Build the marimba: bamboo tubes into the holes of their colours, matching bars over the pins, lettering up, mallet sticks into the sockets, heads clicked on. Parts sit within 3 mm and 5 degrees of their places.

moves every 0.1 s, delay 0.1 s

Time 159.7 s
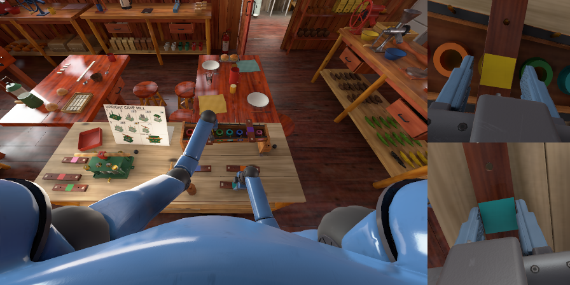C558 R535729315479598501503500600042e556652238 L492680392499591542600500502062e466636292 E500557

R505457529501515501500 L492485477499490498500
R505460533501517501500 L494493471498487496500
R504462534501518501500 L496499467497484496500
R503463535501519501500 L499503464497483496500
R501463534500519501500 L501505464498484495500
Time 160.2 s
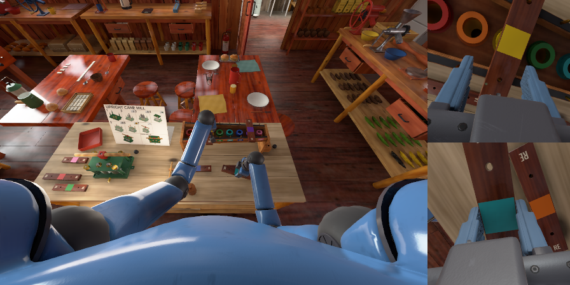C558 R537707331478597509531498595042e556652246 L489672379496592539597495523062e464641285 E500557

R498462533500518501500 L502506464498484495500
R493461532501518502500 L502508464497484496500
R488460531501518502500 L503510465497484496500
R486462530501518502500 L503513467497484496500
R486466530500519502500 L504516469497484495500
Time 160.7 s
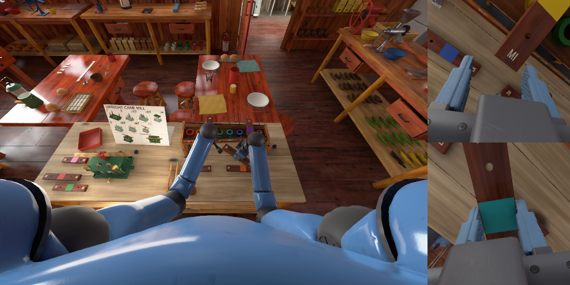C558 R535686349480597517563499578042e554650263 L491676360493594534585488551062e462646272 E500557

R489472531500519501500 L504520471497483495500
R491477532500518501500 L505523473497484496500
R493483532499518500500 L505525476497485497500
R494487532499518500500 L505524479498485497500
R495491533499519500500 L504519483498488497500
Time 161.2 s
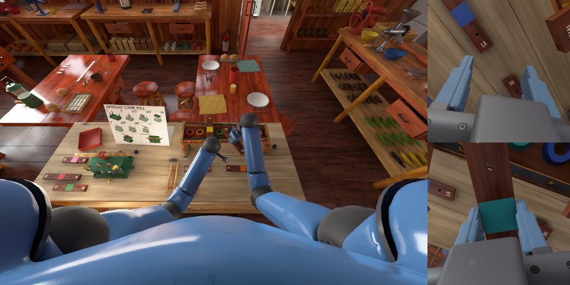C558 R529672366486597522586501551042e550645280 L494688344491596526564485575062e459649262 E500557

R496493533499519499500 L503514488499492498500
R496494532498518499500 L502507494499496499500
R496497532498518499500
R497503530499517499500
R498509525499515499500
